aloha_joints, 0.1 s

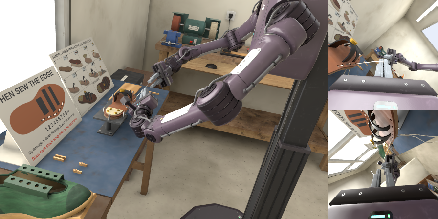R joints 27 48 -54 90 -26 31 -22, 501 -46 204, 25 95 -18, -57 0 -82, 12. L joints 37 37 -85 67 27 58 -72, 508 33 193, 22 -95 22, -71 0 71, 1. Torso joints 862. Base. Camera 269 1064 646, 13 -89 -44, -97 -21 14
[0.643, 0.645, -1.484, 1.178, 0.479, 1.015, -1.255, 0.01, 0.463, 0.832, -0.948, 1.577, -0.446, 0.540, -0.387, 0.11, 0.862, 0.000, 0.000, 0.000]

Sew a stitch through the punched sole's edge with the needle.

[0.607, 0.769, -1.479, 1.265, 0.492, 1.020, -1.234, 0.00, 0.433, 0.883, -0.951, 1.633, -0.421, 0.507, -0.428, 0.11, 0.862, 0.000, 0.000, 0.000]
